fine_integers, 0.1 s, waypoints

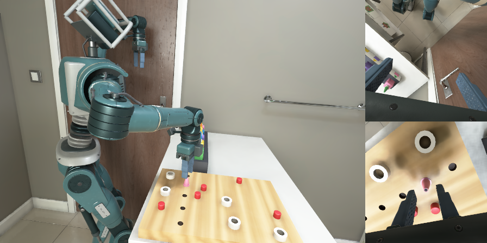R 289 -419 89, 0 0 -100, 79 61 0, 35. L 266 147 427, 0 0 -100, 0 100 0, 110. Base. Camera -46 -980 479, 45 84 -29, 89 -45 7
28936,-41901,8870,13772,28178,-17,3499,26567,14668,42730,4,-31413,59,11000,0,0,0

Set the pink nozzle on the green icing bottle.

28929,-41914,5029,13730,28230,-61,3499,26561,14718,42722,2,-31420,0,11000,-14,-16,-2
